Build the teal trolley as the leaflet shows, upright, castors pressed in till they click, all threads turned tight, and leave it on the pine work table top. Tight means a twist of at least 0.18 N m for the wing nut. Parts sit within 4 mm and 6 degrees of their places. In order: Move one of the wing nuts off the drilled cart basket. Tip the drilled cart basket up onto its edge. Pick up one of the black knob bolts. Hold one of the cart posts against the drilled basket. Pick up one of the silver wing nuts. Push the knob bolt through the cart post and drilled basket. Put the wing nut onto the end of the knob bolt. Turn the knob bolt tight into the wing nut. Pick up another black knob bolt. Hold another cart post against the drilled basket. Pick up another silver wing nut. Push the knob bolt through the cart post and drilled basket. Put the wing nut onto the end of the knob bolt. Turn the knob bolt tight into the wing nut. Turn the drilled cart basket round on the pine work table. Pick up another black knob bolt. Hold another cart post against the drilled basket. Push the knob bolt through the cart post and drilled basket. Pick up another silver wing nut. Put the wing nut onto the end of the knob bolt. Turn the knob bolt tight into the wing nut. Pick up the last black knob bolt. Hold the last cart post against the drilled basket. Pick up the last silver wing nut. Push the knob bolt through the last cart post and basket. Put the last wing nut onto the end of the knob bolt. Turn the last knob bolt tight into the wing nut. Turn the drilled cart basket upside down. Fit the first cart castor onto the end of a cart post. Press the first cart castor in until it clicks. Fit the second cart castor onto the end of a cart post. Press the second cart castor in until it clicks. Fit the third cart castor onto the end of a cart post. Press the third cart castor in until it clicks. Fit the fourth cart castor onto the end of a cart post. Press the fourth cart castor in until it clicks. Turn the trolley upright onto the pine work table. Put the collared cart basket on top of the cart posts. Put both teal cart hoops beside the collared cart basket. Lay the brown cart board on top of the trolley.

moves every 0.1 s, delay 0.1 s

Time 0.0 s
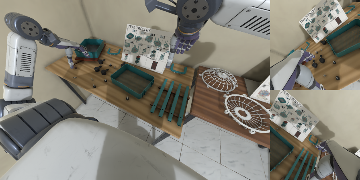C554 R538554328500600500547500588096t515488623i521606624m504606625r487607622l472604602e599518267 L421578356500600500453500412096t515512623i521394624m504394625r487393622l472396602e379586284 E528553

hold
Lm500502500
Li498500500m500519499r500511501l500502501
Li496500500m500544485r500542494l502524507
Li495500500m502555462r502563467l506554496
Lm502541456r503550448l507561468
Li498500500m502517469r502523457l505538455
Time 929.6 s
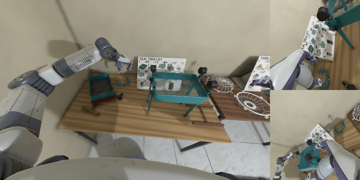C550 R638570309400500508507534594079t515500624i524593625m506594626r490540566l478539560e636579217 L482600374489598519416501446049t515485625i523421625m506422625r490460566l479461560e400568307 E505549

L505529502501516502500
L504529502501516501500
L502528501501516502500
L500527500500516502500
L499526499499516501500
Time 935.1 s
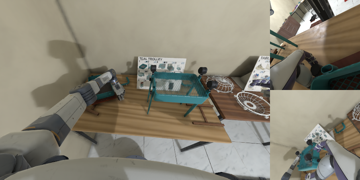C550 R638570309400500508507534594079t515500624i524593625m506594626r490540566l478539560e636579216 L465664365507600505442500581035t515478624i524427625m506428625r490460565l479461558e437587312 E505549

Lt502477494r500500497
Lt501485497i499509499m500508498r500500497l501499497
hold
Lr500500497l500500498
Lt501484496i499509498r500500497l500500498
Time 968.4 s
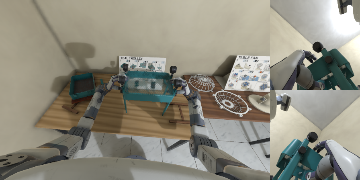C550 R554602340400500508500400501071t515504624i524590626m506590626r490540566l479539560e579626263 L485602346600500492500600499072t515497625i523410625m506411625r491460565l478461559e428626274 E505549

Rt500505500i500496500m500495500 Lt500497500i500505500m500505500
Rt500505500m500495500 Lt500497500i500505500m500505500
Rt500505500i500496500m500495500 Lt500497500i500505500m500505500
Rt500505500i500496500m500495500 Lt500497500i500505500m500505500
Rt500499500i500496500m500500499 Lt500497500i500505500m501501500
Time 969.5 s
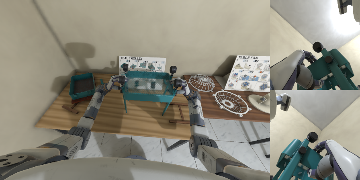C550 R554602340400500508500400501054t515513624i524582625m506582625r490540564l479539557e579626263 L485602346600500492500600499056t515489624i523419625m506418625r491460565l478461559e428626274 E505549

Rt501520497r500500497 Lt501481498l501500497
Rr500500497l501501498 Lt501479497i499512499m500511498r500500497
Rr500500497l500500498 Lt501480497r500500497l500500498
L499500500500500500500l500500498
Rr500501497l500500498 Lr499500497l500500498
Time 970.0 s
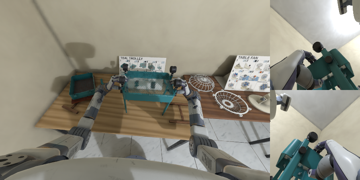C550 R553602340400499508501400501053t515514624i524581625m506581625r491540558l479540553e579626263 L485602346600500492500600499053t515488624i523420625m507420625r490460560l479460555e428627274 E505549

hold
R501497500 L499498500r500499497l500499498
R501494500r499501499l500501499 L499494500
R500489500 L499489500499500501500
R499485500498500500500 L498485500498500501500i500509499m499509498r499499499l500499498
R497485499494500500500t501523497i500493500m500492499r500501499l500501499 L495485499494500501500e490500496
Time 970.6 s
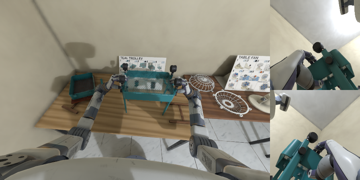C550 R553599340400500508501400502053t515511624i524579625m506579625r490541557l479541552e579626262 L485599346600500492500600498053t515490624i523422625m507422625r491459557l479459552e428627273 E505549

R495488499490500501500 L493488499490500501500
R493492499486500501500 L491492499486500501500m500508498r500498499e493504488
R491496500484500501500 L490495500484500502500e496506485
R491498500482500501500 L490497500482500502500e492505484
R491498500482500501500 L489497500482500502500
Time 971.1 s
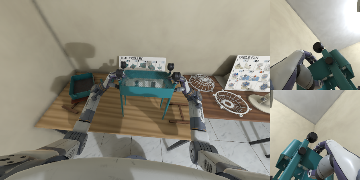C550 R549595340400499508503403525053t515512624i524580626m506580625r490542556l478542551e578628257 L481595346600500492498597475053t515490624i524422625m506422625r490457556l478459551e424628268 E505549

R490498500482500501500 L489498499482500502500
R491499499482500501500 L490499499482500502500
R492501499482500501500e507503482 L491501500482500502500
R493503499482500501500e509501483 L491503500483500502500t504477498i499508499
R493504500482500501500t504523497i499492499m499490498r500501500e509501484 L492504500483500502500
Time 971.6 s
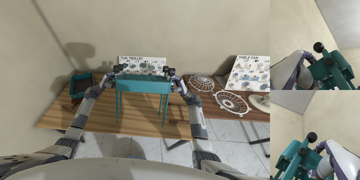C550 R544596341400499508505417556053t513512624i524579626m506580625r490542556l478542551e580631248 L476595347600500492496582444053t513490624i524422625m506421625r490457556l478459551e416629261 E505549

R493505500482500501500e510500485 L492506500482500502500
R492505499482500501500e512499485 L491506500482500502500t506477497
R492505499482500501500 L491506499482500502500
R493505499482499501500t506523497 L492505499482500502500
R494506500481499501500 L492505500481500502500
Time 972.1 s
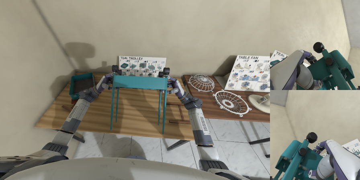C550 R540599341400499509508441580053t513512624i523579626m505580625r490543556l478542551e585631240 L472599347600500492494559419054t514490624i524422625m506421625r490457556l478459551e406626254 E505549

R493506500481500501500 L492506500482500502500
R493506500482500501500 L492507500482501502500e473483497
R493507499482500501500 L492507500482501502500e472480499
R493508499482499501500 L492508500482500502500e474480499
R493509500482499501500 L492510500482500502500e475479500
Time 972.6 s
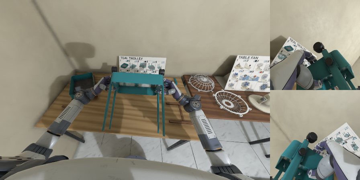C550 R536604342400499509509472596053t513512624i523579626m505580625r490543556l478542551e594628235 L468604348600500492493528404053t514490624i524422625m506421625r490457556l478459551e393618252 E505549

R493509500482499501500 L492510500482501502500t507478498i499509499e476478502
R493510500481499501500 L492510500482501501500e477476504
R493509500481499501500 L492510500482501501500e478475505
R493509500482499501500 L492509499482501502500
R493509500482499501500e528470517 L493510499482501502500
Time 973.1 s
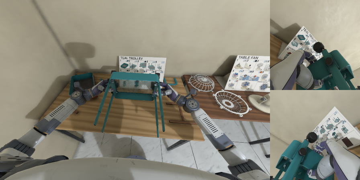C550 R532610342400499509509506599053t513512624i523580626m505581625r490543556l478542551e609618238 L464610348600499492492494400053t515489625i523421625m506420625r490457556l478459551e381607252 E505549

R493510500482499501500t507522497i499491499m500489497 L493510500482501502500
R494510500481500501500 L493510500481501502500
R495510499481499501500 L494510499481501502500
R496509500482499501500 L496510499482501502500
R497510500481499501500 L496510499482501502500
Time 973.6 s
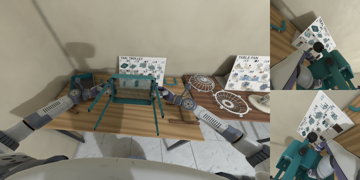C550 R529616342400500509508539592053t515513624i523581625m505581625r490543556l478542551e621603247 L460617348600500492493461408053t515488625i523420625m506420625r490457556l478459551e373594257 E505549

R498509500481499502500 L496510499481501501500
R498509499481500502500 L497510499482501501500
R498509499482500501500 L497509500482501502500
R498509500482499501500 L497509500482500502500
R497510500482499502500t504520497i499489499 L496510500482500501500t505480497i499512498m499512498
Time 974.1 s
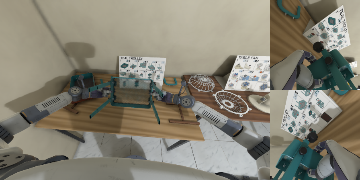C550 R527623343400501508507570571053t516514625i523582625m505582625r490543556l478542551e622598254 L459623348600500493495430429053t516487625i523419626m506419625r490457556l478459551e371585263 E505549

R498509500481499502500 L497510499482501501500
R498509499481499502500 L498510499481501501500
R499509499482500502500 L498509499482501501500
R499510499482500502500t502519497m500487498 L498510499482500501500t503481497i500513499
R500510500482500502500 L499510499482500501500e505498513
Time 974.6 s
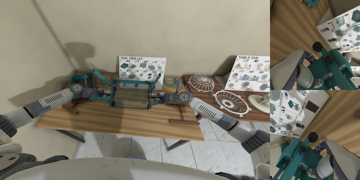C550 R526629343400501508505591542053t517515625i523582626m505582625r490543556l478542551e620598260 L458630348600500493497410457053t517487625i523419625m505419625r490457556l478459551e373584269 E505549

R500510499482499502500 L500510500482501501500e507499515
R501510499482499502500 L500510500482501501500t502482497i499514498
R501510500483500502500 L500511499482500501500
R500511499484500502500t500518497i500488499 L500511498484500500500
R500512499485500502500e493501510 L500511499486500500500t501482497
